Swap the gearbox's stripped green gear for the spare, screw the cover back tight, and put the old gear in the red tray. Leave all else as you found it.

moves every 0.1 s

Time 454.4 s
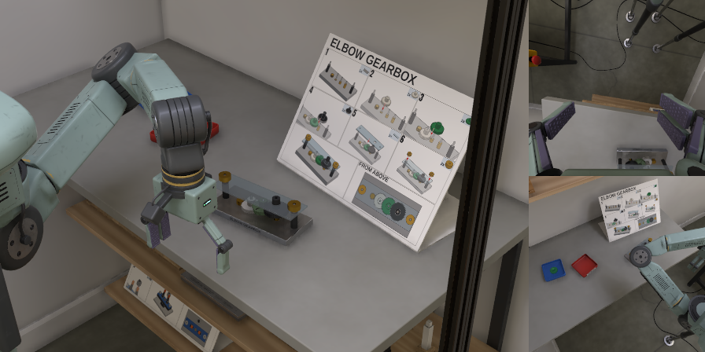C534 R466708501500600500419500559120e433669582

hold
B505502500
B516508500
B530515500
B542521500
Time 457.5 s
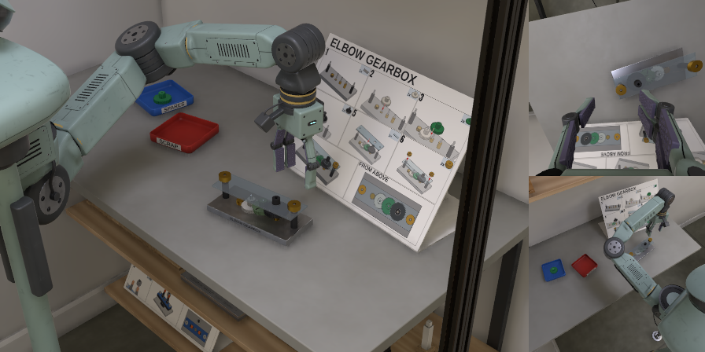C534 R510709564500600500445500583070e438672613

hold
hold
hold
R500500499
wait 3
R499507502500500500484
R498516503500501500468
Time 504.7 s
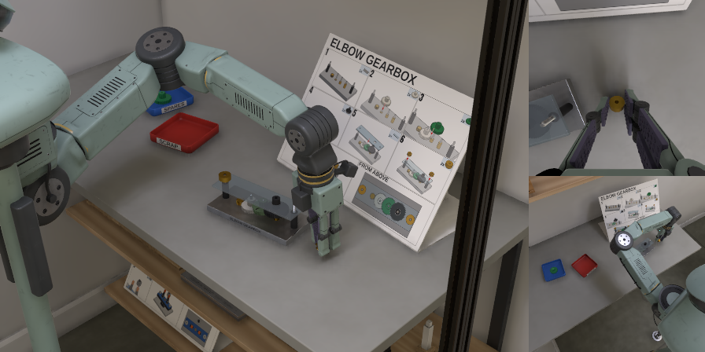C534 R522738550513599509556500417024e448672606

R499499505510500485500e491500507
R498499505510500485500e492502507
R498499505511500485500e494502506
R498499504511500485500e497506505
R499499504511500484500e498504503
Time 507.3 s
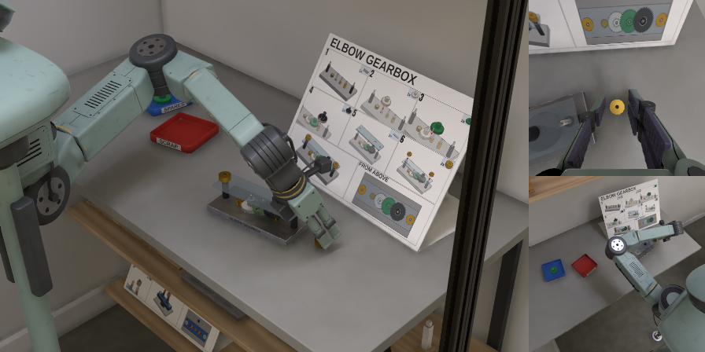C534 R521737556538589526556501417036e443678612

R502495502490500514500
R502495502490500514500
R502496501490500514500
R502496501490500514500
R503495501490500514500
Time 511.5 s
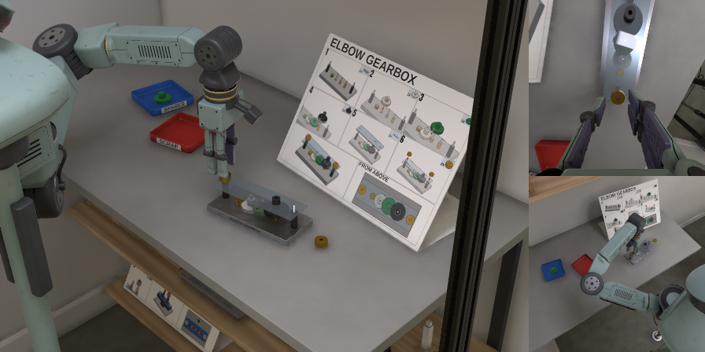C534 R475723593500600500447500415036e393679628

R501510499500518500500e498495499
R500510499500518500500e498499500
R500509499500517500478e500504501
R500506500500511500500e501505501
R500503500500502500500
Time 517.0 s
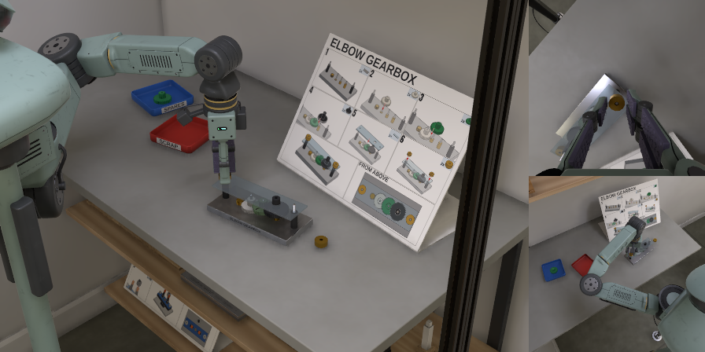C534 R475727592500600500503500600031e394684629

R500500500500531500484
R500500499500506500500
R500501499500482500500
R500500500500462500500
R501500500500450500500
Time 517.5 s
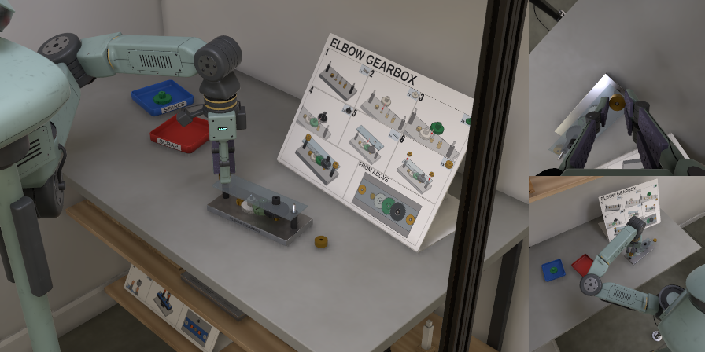C534 R475727592500600500482500598024e394684629

R500500500500445500500
R500500500500444500500
R500500500500444500500
R500500500500444500500
R500500500500443500500e496475492
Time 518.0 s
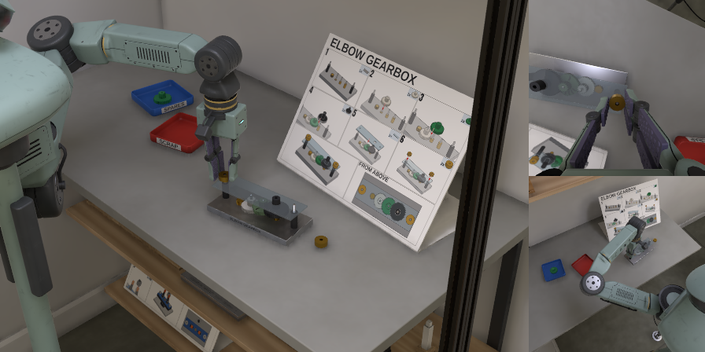C534 R475727592500600500406500534024e392674627

R500500500500444500500e498485495
R500500500500445500500e499495498
R500500500499445500500e500501500
R500500500499445500500e500500500
R500500500500444500500e501502501
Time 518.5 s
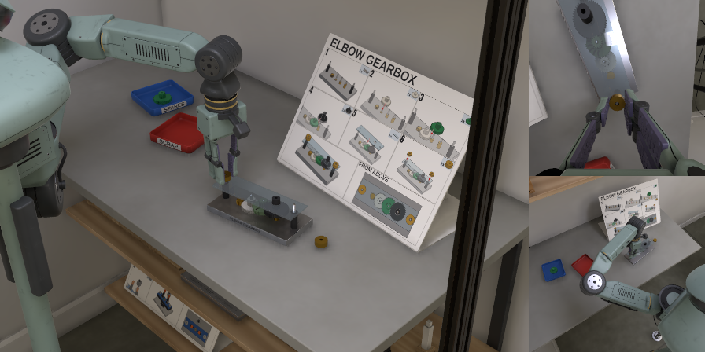C534 R475727592500600500417500445024e391670625

R500500500500444500500e500500500
R500500500500445500500e500501500
R500500500500445500500e500500500
R500500500500445500500e500502501
R500500500500444500500e500500500
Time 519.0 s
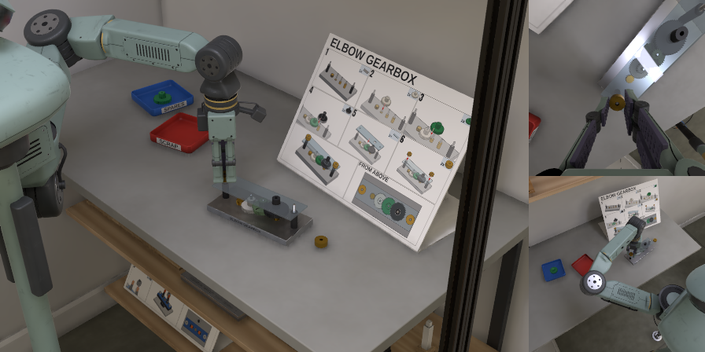C534 R475727592500600500515500401024e391670626

R500500500500444500500e500501500
R500500500500444500500e499499500
R500500500500443500500e499495498
R500500500500444500500e499499500
R500500500500443500500e499499500
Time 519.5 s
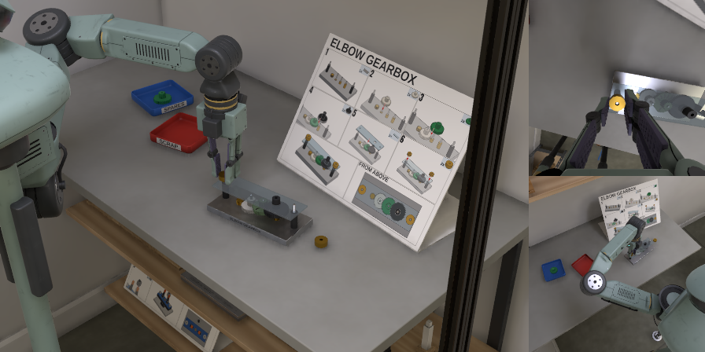C534 R474727592500600500589500454024e391669625

R500500500500444500500e500502501
R500500500500445500500e499500500
R500500500500445500500e500501500
R500500500500445500500
R500500500500455500500e498488495
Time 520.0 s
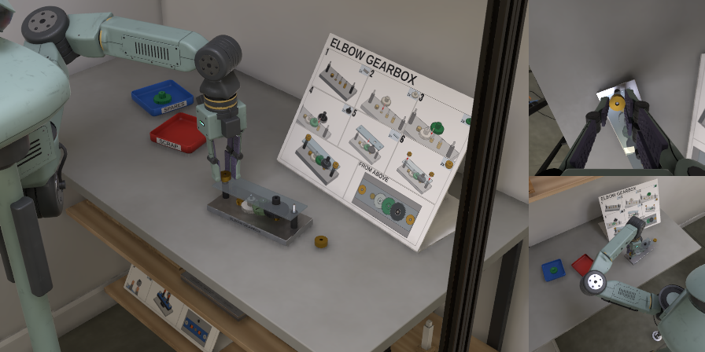C534 R474727592500600500581500559024e390668625

R500500500500468500500
R500500500500483500500
hold
hold
R500500500500512500510
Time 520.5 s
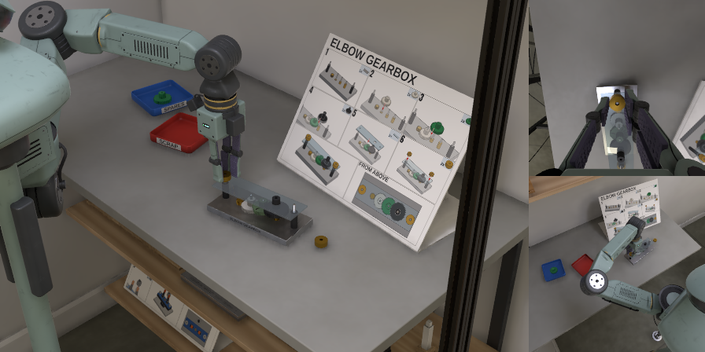C534 R475727592500600500566500575024e390665623

R501500500500525500507
R501500500500539500500
R500501500500550500500e505523509
R500501500501554500500
R500500500501556500500
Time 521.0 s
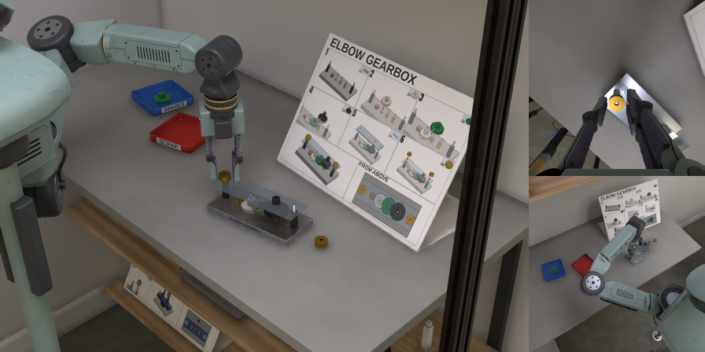C534 R475727592500600500600500499031e392674627

R500500500500556500500
R500500500500555500500
R500500500500555500500e502505501
R500500500500556500500
R500500500500555500500e499496499
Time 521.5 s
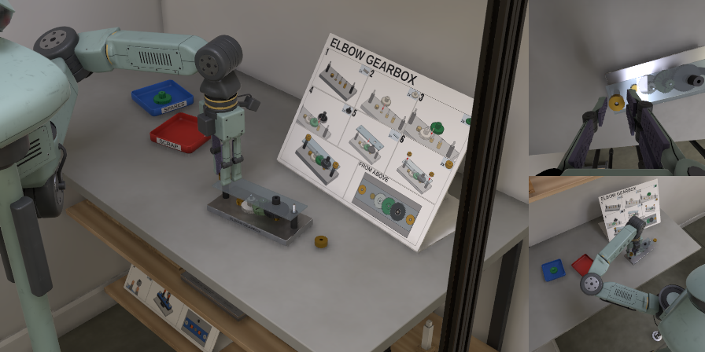C534 R475727592500600500551500414031e393681629

R500500500500556500500
R500500500500557500500e499499500
R500500500500556500500e500500500
R500500500500556500500e501500500
R500500500500556500500e499498500
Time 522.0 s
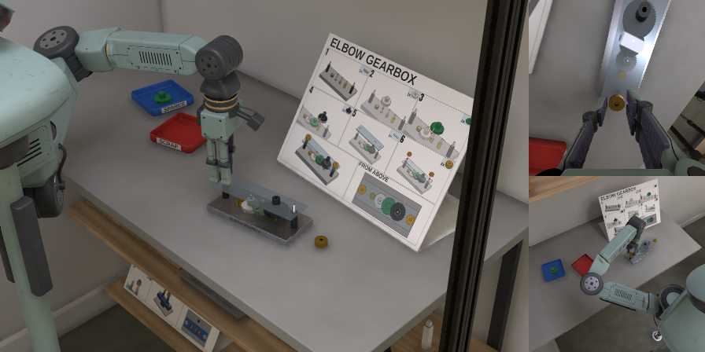C534 R475727592500600500451500413031e393680629

R500500500500556500500
R500500500500555500500e500497499
R500500500500557500500
R500500500500555500500e500504501
R500500500500555500500e499499500
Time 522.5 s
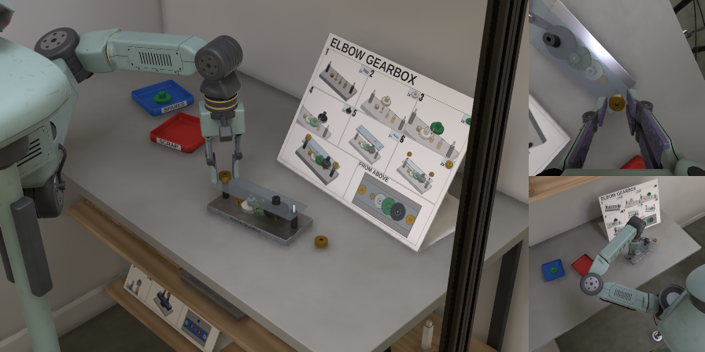C534 R475727592500600500400500497031e394681629

R500500500500556500500
R500500500500557500500e499499500
R500501500500555500500e499500500
R500500500500555500500e499497499
R500500500500555500500e500497499
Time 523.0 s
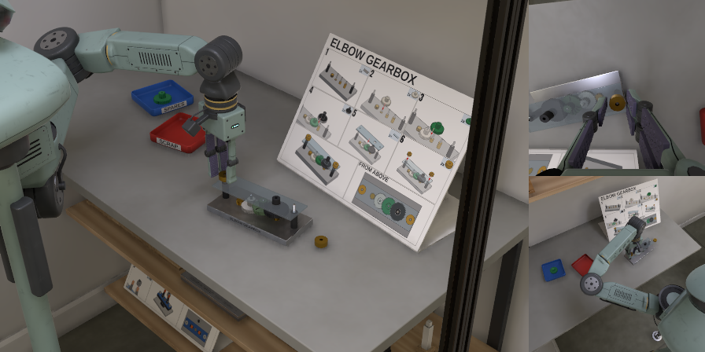C534 R475727592500600500447500585031e393681629

R500500500500556500500
R500500500500553500500
R500500500500544500500
R500500500500531500484
R500500500500506500500
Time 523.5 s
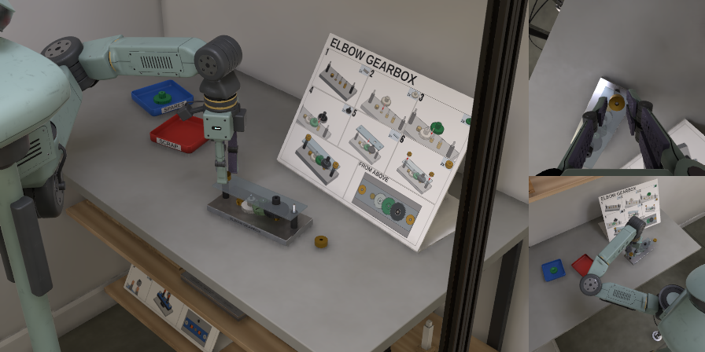C534 R475727592500600500520500598029e395686630

R500500500500482500500
R500500500500462500500
R501500500500450500500
R500500500500444500500
R500500500500444500500e495477494
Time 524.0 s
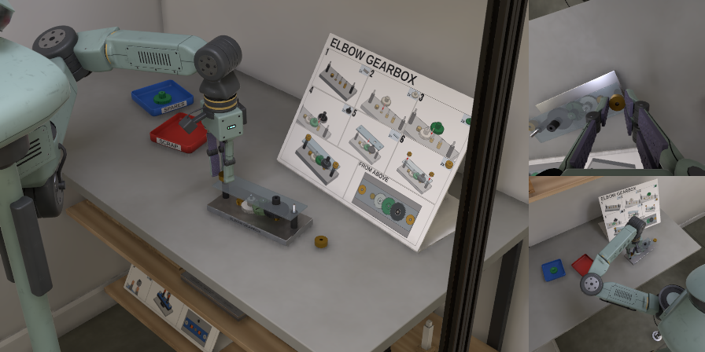C534 R475727592501600500444500583024e393680629

R500500500500445501500
R500500500500443500500
R500500500500443500500
R500500500500445500500e499490496
R500500500500444500500e499494498
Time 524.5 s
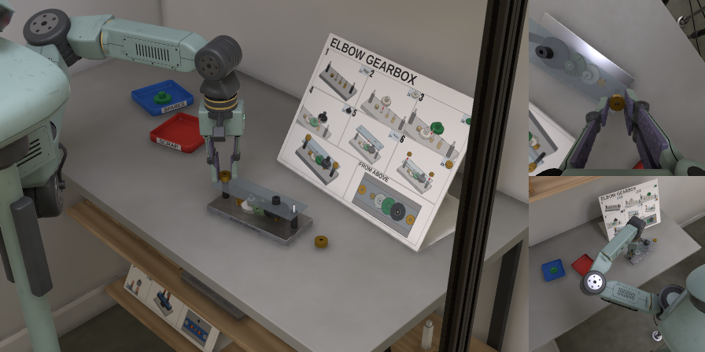C534 R475727592500600500400500494024e391670625

R500500500500445500500e501502501
R500500500500444500500e500500500
R500500500500443500500e501503501
R500500500500444500500e500497499
R500500500500445500500e500500500
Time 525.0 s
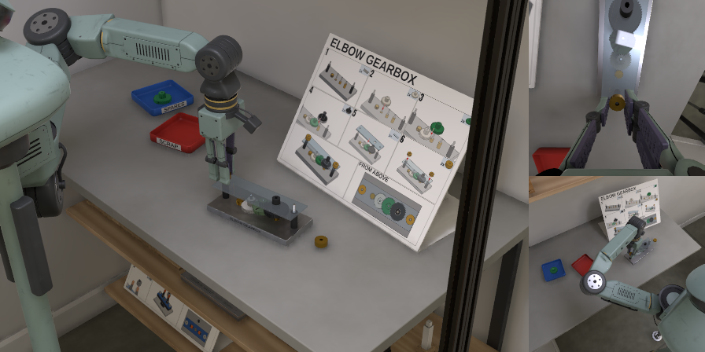C534 R475727592500600500454500411024e391669625

R500500500500444500500e499500500
R500500500500443500500e500505502
R500500500500445500500
R500500500500445500500e500500500
R500500500500444500500e499500500
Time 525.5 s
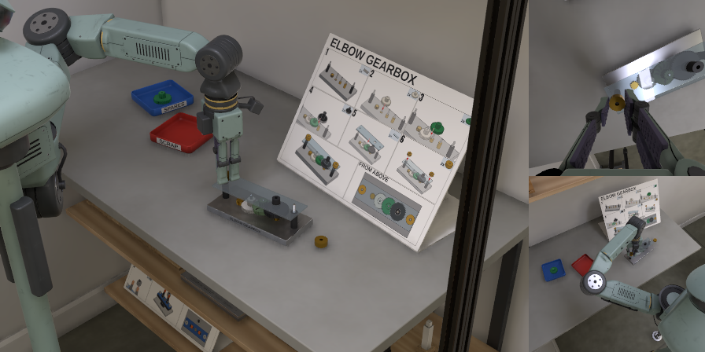C534 R475727592500600500554500416024e391669625

R500500500500444500500e500505502
R500500500500445500500e499499500
R500500500500444500500e500502501
R500500500500444500500e499498499
R500500500500443500500e500501500
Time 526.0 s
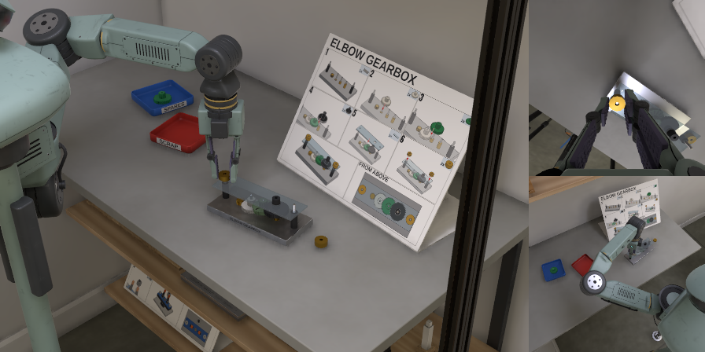C534 R474727592500600500600500504024e391670625

R500500500500444500500e499497499
R500500500500447500500
R500500500501457500500
R500500500501468500500e499487494
R500500500500483500500
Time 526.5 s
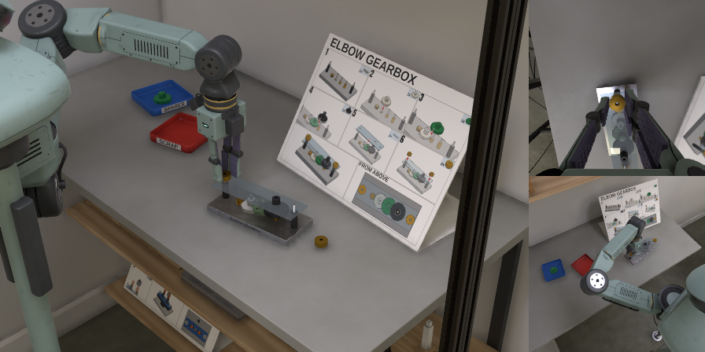C534 R475727592500600500568500574024e390664623

R500500500500494500500
hold
hold
R500500500500512500510
R500500500500525500507
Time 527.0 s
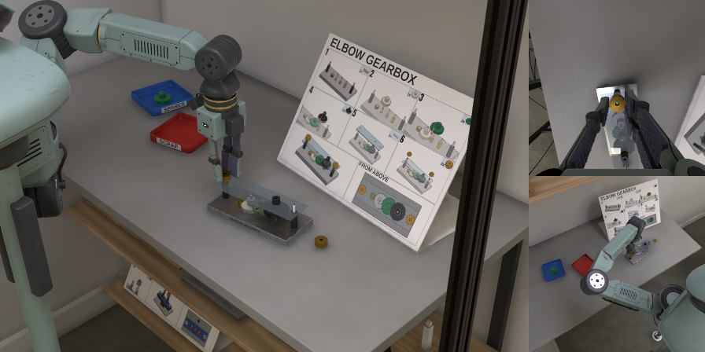C534 R474727592500600500574500567026e390664623

R501500500500539500500
R501500500500550500500
R500500500500555500500e505525509
R500500500500556500500
R500501500500557500500
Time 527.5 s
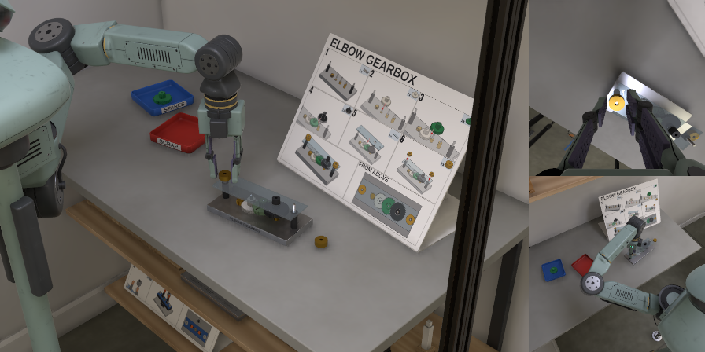C534 R475726592500600500598500479031e392675627

R500500500500555500500
R500500500500555500500e503508502
R500500500501556500500e501503501
R500500500501555500500e501503501
R500500500500555500500e499499500
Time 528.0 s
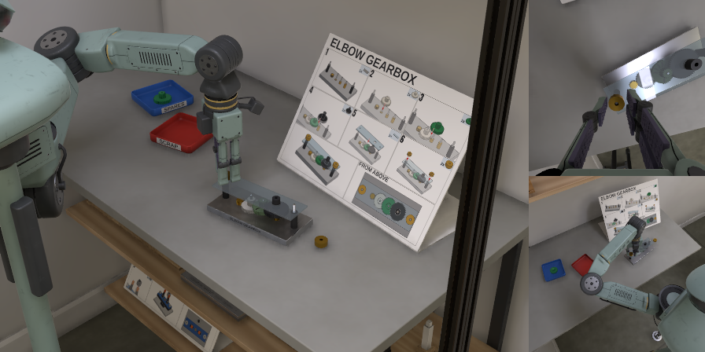C534 R475727592500600500532500405031e394681629

R500500500500556500500
R500500500500555500500e500497499
R500500500500556500500
R500500500500556500500e499499500
R500500500500556500500e499499500
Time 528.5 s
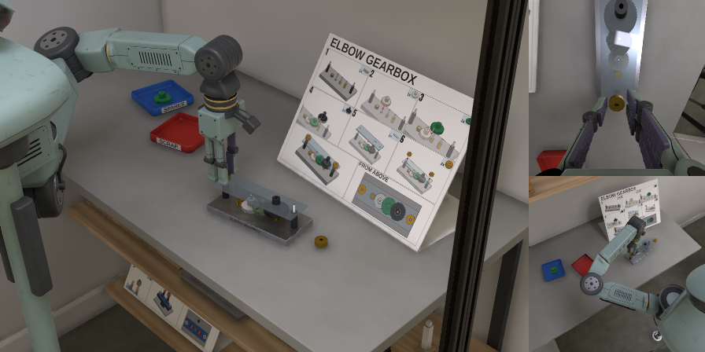C534 R475726592500600500442500418031e394681629

R500500501500555500500e500500500
R500500500500555500500e499497499
R500500500500556500500
R500500500500556500500e501498499
R500500500500556500500e500500500
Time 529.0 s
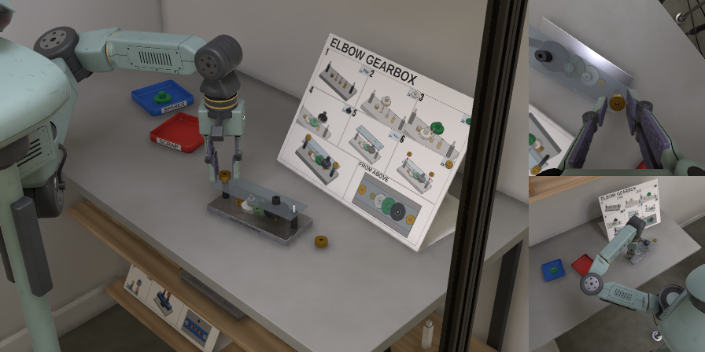C534 R475727592500600500402500518031e393680629

R500500500500555500500e499499500
R500500500500556500500e500500500
R500500500500556500500e501501500
R500500500500556500500e500497499
R500500500500555500500
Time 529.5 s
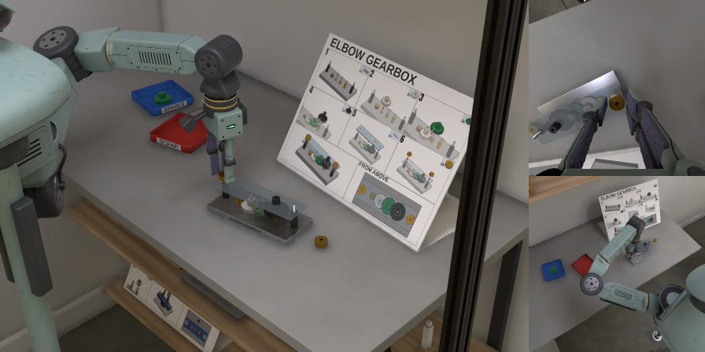C534 R475727592500600500465500594031e393680629

R500500500500555500500
R500501500500544500500
R500501500501531500484
R500500499500506500500
R500499499500482500500
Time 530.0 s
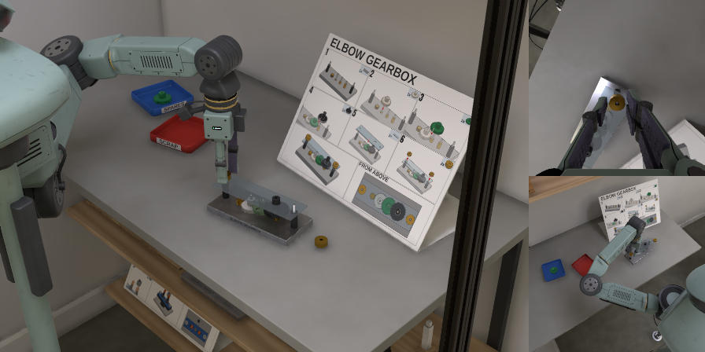C534 R475727592500600500513500599031e395686630

R500500500500462500500
R500500500500450500500e493480496
R500500500500445500500
R500500500500445500500
R500500500500445500500
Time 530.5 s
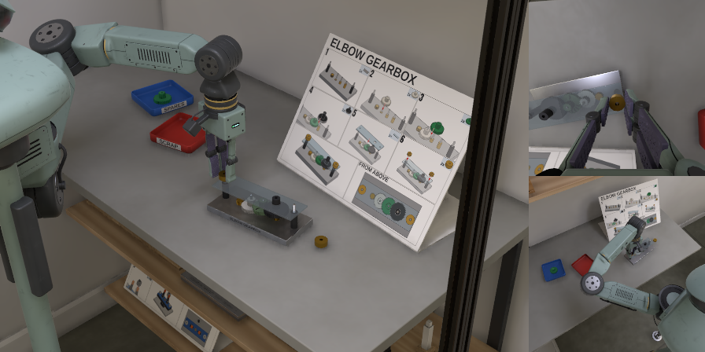C534 R475727592500600500427500569024e392676627

R500500500500444500500
R500500500500446500500e497487496
R500500500500444500500e499494498
R500500500500443500500e499494498
R500500500500444500500e499498499
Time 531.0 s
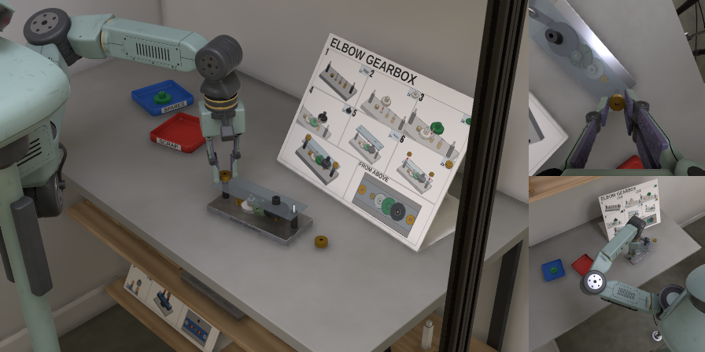C534 R475727592500600500404500472024e391669625

R500500500500445500500e499498499
R500500500500445500500e500502501
R500500500500444500500e500499500
R500499500500444500500e500501501
R500500500500444500500e498499500
